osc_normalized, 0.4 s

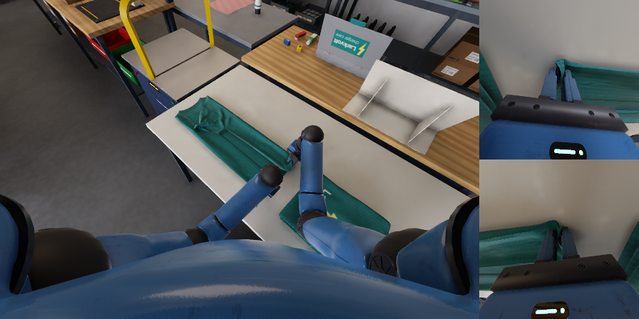R 530 -250 15, 8 8 -99, -69 -72 -11, 16. L 386 -106 16, 17 -2 -98, 69 72 11, 15. Base. Head 0 60. Camera 96 1 776, 50 0 -86, 0 -100 0

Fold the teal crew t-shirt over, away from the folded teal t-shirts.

[0.000, 0.001, 0.002, 0.010, 0.001, -0.012, 0.78, -0.002, 0.003, 0.000, -0.002, 0.002, 0.001, 0.78, 0.000, 0.000, 0.000, 0.000, 0.000]
